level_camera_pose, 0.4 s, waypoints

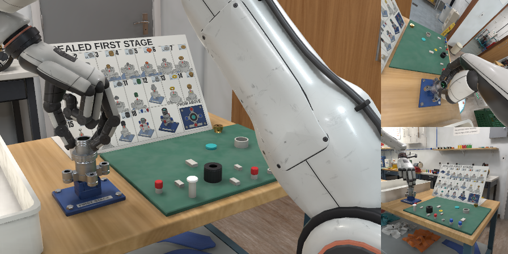R -207 278 748, 0 100 1, 99 0 12, 26, tips 21 42 176, 34 90 177, 9 90 178, -14 59 81, -31 59 73. Base. Camera 406, 0 32 95, 100 0 0
R448570437500600501599500512026t500500500i500500500m500500500r500500500l500500500 B500500500

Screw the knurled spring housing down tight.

R448570437499600500567500574036t500494499i500504500m500506500r500499504l501500502
